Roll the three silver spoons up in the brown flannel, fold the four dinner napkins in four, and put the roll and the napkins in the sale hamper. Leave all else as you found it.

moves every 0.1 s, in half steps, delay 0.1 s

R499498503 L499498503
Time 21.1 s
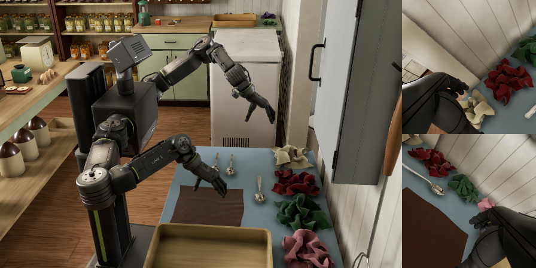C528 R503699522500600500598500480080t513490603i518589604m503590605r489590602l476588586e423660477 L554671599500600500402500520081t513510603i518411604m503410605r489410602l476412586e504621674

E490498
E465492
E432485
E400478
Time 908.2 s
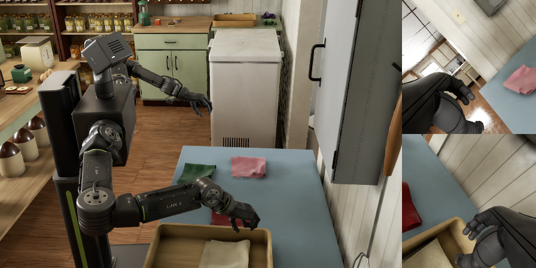C528 R528702481510599502596490526029t512518604i520561605m505560605r492534555l482533549e432656445 L501688655547587484417550526034t512484604i520438606m505437605r492466555l482467550e397642700

R489496593502448499500
R489496593500450500500e537524510
R489498589500450500500
R492500585500452500500
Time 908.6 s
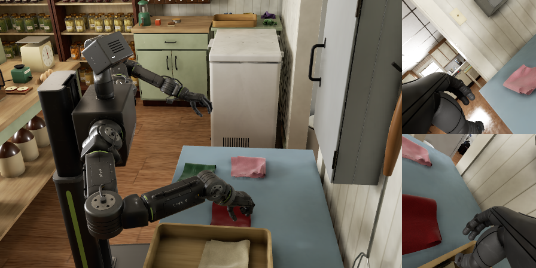C528 R526702495509599505585490551029t512518604i520561605m505560605r492534555l482533549e436659446 L501688655547587484417550526034t512484604i520438606m505437605r492466555l482467550e397642700

R493504587499452503500
R492508590497452504500
R493512591496450505500
R493514591494450505500t501501500l501499501
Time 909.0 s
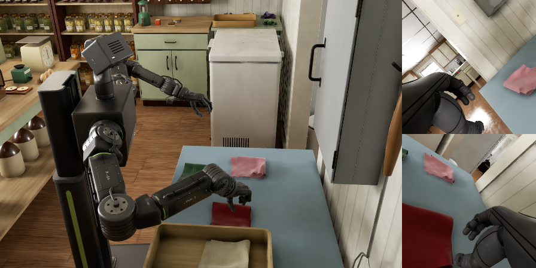C528 R525703509506600506570491571029t512518604i520561605m505560605r492534555l482533549e443664449 L501688655547587484417550526034t512484604i520438606m505437605r492466555l482467550e397642700

R492518590494452505500t501500500i500499500
R493522587494454505500
R493524580493458504500
R493526571493462504500
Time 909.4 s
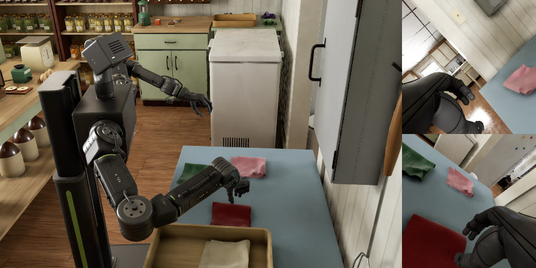C528 R524706522502600504550496586029t513519604i520560605m505560605r492534555l482532550e453670455 L501688655547587484417550526034t512484604i520438606m505437605r492466555l482467550e397642700

R496524558493468504500m500499500
R496526545495474503500
R498528535495480503500
R498530528496484502500
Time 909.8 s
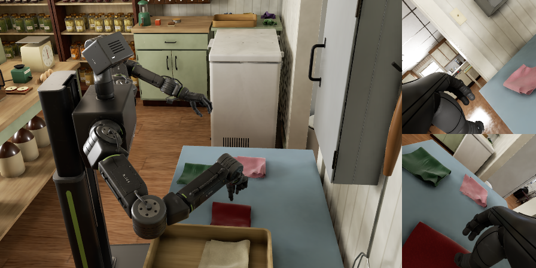C528 R524710531500600500535500594028t513519604i520560605m505560605r492534555l482532550e461674461 L501688655547587484417550526034t512484604i520438606m505437605r492466555l482467550e397642700

R498534523496486502500
R498538519496488500500
R497540517496488500500t500501500
R497540515496490500500
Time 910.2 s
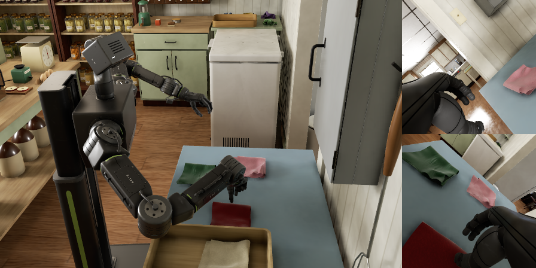C528 R524715535499600498527502596028t513519604i520560605m505560605r492534555l482532550e464677464 L501688655547587484417550526034t512484604i520438606m505437605r492466555l482467550e397642700

R498538514498492501500
R497534513498494501500
R499528507497494499500
R498522505
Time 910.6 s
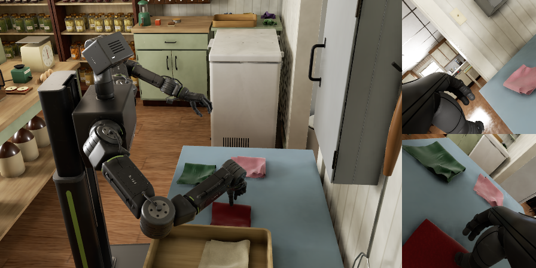C528 R524721537499600497523504597027t513519604i520560605m505560605r492534555l482532550e465680467 L501688655547587484417550526034t512484604i520438606m505437605r492466555l482467550e397642700

R499514503
hold
hold
hold
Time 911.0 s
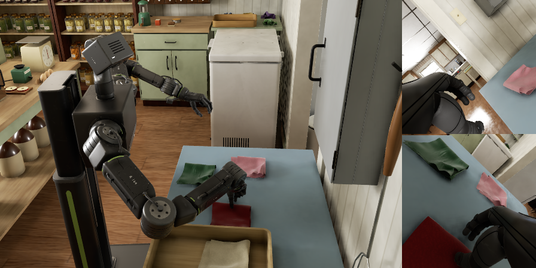C528 R524723537499600496522505598027t513519604i520560605m505560605r492534555l482532550e466681468 L501688655547587484417550526034t512484604i520438606m505437605r492466555l482467550e397642700

R497500499
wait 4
R499502498
R499504498
R499506498
R498506501
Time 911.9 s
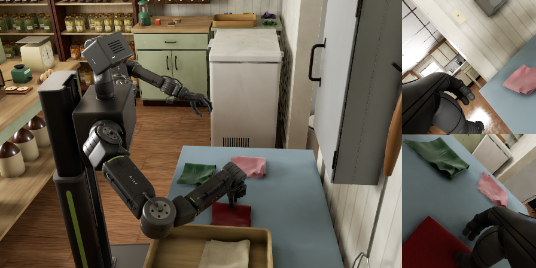C528 R524724537499600496522505598027t513519604i520560605m505560605r492534555l482532550e466681468 L501688655547587484417550526034t512484604i520438606m505437605r492466555l482467550e397642700

R498506501
R498506501
R497506499
R499506498
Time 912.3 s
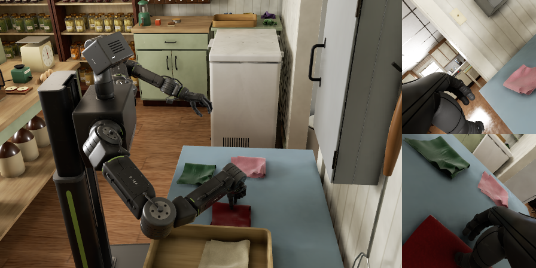C528 R524725537499600496522505598027t513519604i520560605m505560605r492534555l482532550e466682468 L501688655547587484417550526034t512484604i520438606m505437605r492466555l482467550e397642700

R499506498t499500500
R499506498
R497506499
R497506499
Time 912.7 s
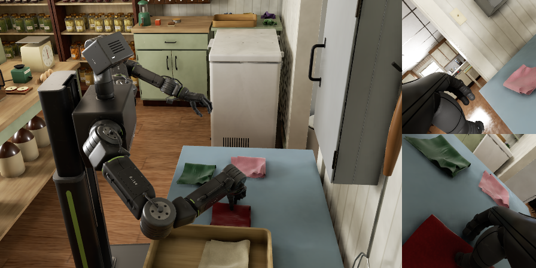C528 R524726537499600496522504598027t513519604i520560605m505560605r492534555l482532550e465682468 L501688655547587484417550526034t512484604i520438606m505437605r492466555l482467550e397642700

hold
R499498498
hold
Rt501500500i500499500
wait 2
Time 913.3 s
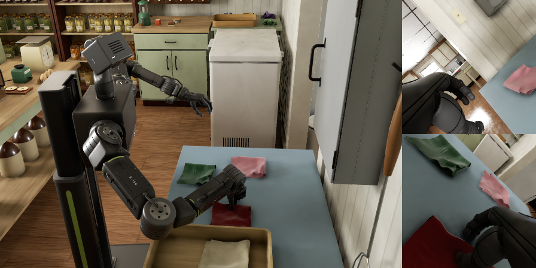C528 R524726537499600495522505598027t513519604i520559605m505560605r492534555l482532550e465682468 L501688655547587484417550526034t512484604i520438606m505437605r492466555l482467550e397642700

Rt500500501
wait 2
Rt500499500
hold
Rt500501500i500499500m500498500
Rt500501500
Rt500503500i500498500m500497500
R498500496501500502500t500506499
Rt501510498i500496499m500496499r500500498l500500498
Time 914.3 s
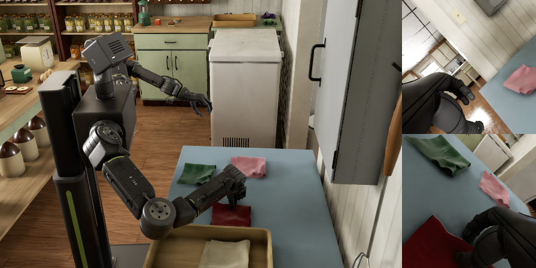C528 R524726537499600495522505598025t513520605i520558605m505557605r492534555l482532550e465682468 L501688655547587484417550526034t512484604i520438606m505437605r492466555l482467550e397642700

R497500495t500503499i500499500m500499500r500500501l500501500
R497500495t500505499i500498500m500497499r500500499l500500499
Rt499498501m500499501r500500501l500500501
R497498495t500501500m500499500
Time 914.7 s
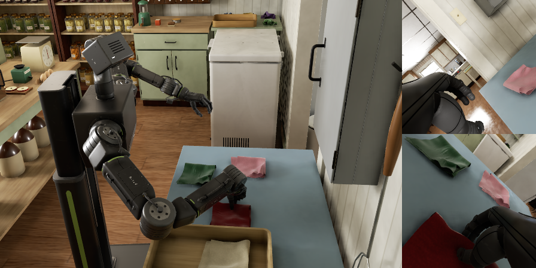C528 R524726537498600496522505598016t513526604i520555605m505555605r492534555l482533549e465682468 L501688655547587484417550526034t512484604i520438606m505437605r492466555l482467550e397642700

R497498495504500498500t500505499i500497499m500497499r500500499l500500499
R496498493508500498500t501511497i499495499m500494498r500500497l501500498
R496498493516500496500
R496496493520500494500i499496499l501500498
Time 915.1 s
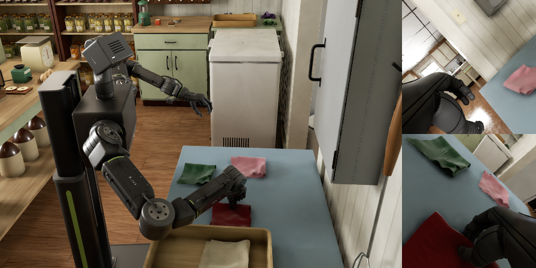C528 R524726536499600497522503598008t513531603i520552604m505552604r492534554l482533549e464682467 L501688655547587484417550526034t512484604i520438606m505437605r492466555l482467550e397642700

R497496495521500494500t500504498i500497499m499497499r500500498l500500498
R497496495520500494500t500504499r500500498
R498498496t500503500m500498500r500500498l500500498
Rt500502500i500498500r500500498
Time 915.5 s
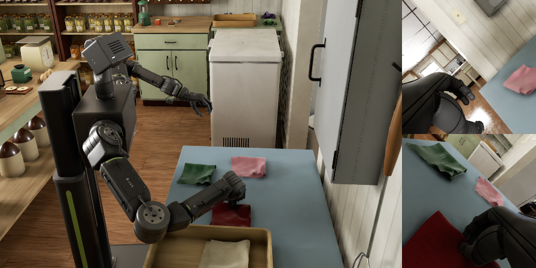C528 R523726535501600507521493597002t513535602i519550604m505549604r492534551l482533546e461683465 L501688655547587484417550526034t512484604i520438606m505437605r492466555l482467550e397642700

R499500498r500500498l500501498
Rt499500500m500499500r500501498
Rt500499500i500499500r500501499
Rt500498501m500500501r500501501l500501501
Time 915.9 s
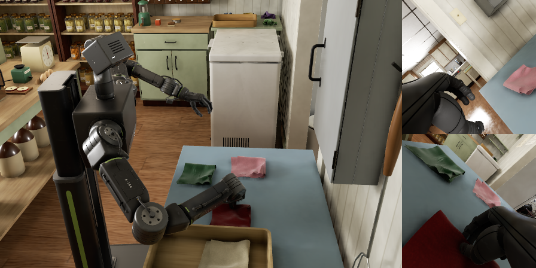C528 R524725535502599510521489597002t513534603i520550605m505549604r492534549l482534544e460683465 L501688655547587484417550526034t512484604i520438606m505437605r492466555l482467550e397642700

Rt500497501r500500502l500500502
Rt500502500i500498500m500499500r500500502
Rt500507498i499496499m500496498
Rt501509497i499495499m500495498r500501498l500501499
Rl500501498
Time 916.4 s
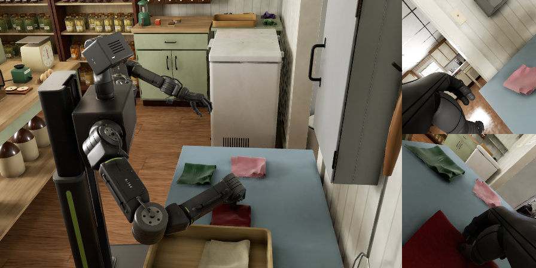C528 R524726535502599510521489597002t513534603i520549605m505548605r492534551l482534546e460683465 L501688655547587484417550526034t512484604i520438606m505437605r492466555l482467550e397642700

hold
Rt501508497m499496498r499501498l500501498
Ri500495498
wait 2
Ri499496499
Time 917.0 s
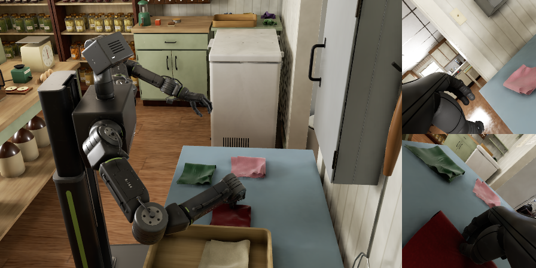C528 R524725535502599510521489597001t513534603i520548605m505547604r491536547l481536543e460683465 L501688655547587484417550526034t512484604i520438606m505437605r492466555l482467550e397642700

hold
R497498499
R497492499
R497486499
R498478496498500501500
R497472495
R496466493
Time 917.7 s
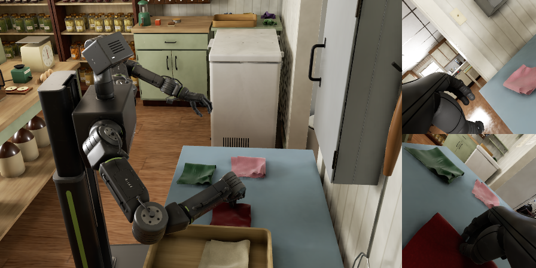C528 R523724535502599510522490597001t513534603i519548605m505547604r491536547l481536543e460683464 L501688655547587484417550526034t512484604i520438606m505437605r492466555l482467550e397642700

R496462493497500499500
R495460491
R496458488498502501500
R495454487498504501500
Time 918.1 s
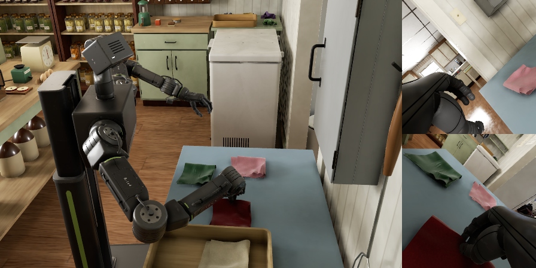C528 R523718534502600509522491597000t513534603i519547605m505547604r491536547l481536543e460680463 L501688655547587484417550526034t512484604i520438606m505437605r492466555l482467550e397642700

R495450482498506501500
R494446479498508501500
R494444479498508501500
R493444477498510501500
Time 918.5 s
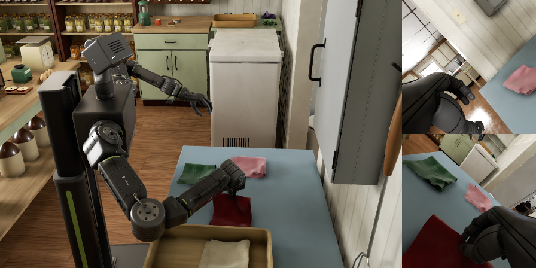C528 R523711531502600508525492597000t513534603i519547605m505547604r491536547l481536543e460677461 L501688655547587484417550526034t512484604i520438606m505437605r492466555l482467550e397642700

R494442474498512501500
R494438474500514500500
R492434471502516499500
R490430471504520498500
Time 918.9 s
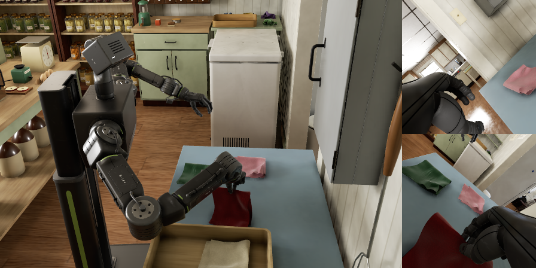C528 R522702527502600507531493595000t513534603i519547605m505547604r491536547l481536543e458673459 L501688655547587484417550526034t512484604i520438606m505437605r492466555l482467550e397642700

R490428467504524498500
R488428468504526498500
R487430466504528498500
R486436464504530498500
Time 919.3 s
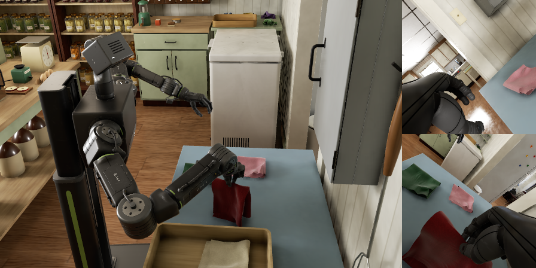C528 R521691523504600508542491590000t513534603i519547605m505547604r491536547l481536543e454668455 L501688655547587484417550526034t512484604i520438606m505437605r492466555l482467550e397642700

R487444462502530499500
R484452461503532501500
R484458459501532502500
R481462458501534502500
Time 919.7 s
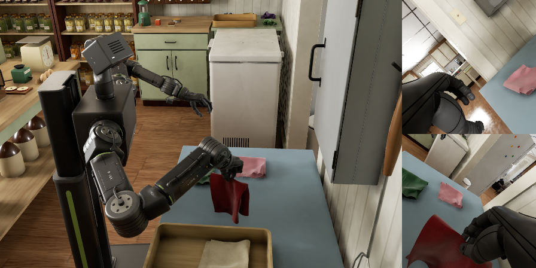C528 R519683517506599509556489582000t513534603i519547605m505547604r491536547l481536543e449663451 L501688655547587484417550526034t512484604i520438606m505437605r492466555l482467550e397642700

R480466456498534501500
R477468455498536501500
R474470453498536501500
R473474451499538503500
